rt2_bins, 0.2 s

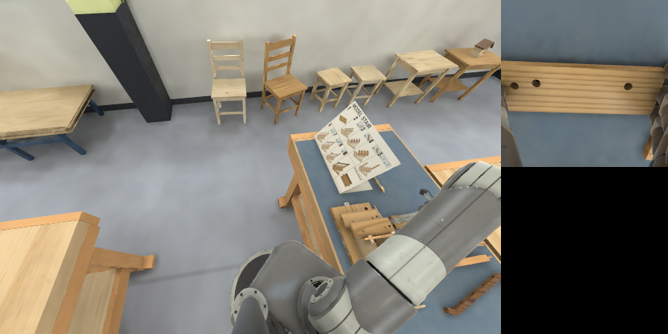R 666 -275 19, 1 -1 -100, 67 -75 2, 152, tips 0 -100 171, 30 94 176, 0 95 176, -30 95 176. Base. Camera -5 200 867, 42 33 -84, 62 -78 0

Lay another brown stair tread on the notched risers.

0 127 128 139 128 129 133 0 128 128 128 128 128 128 128 128 128 128 128 128 128 128 128
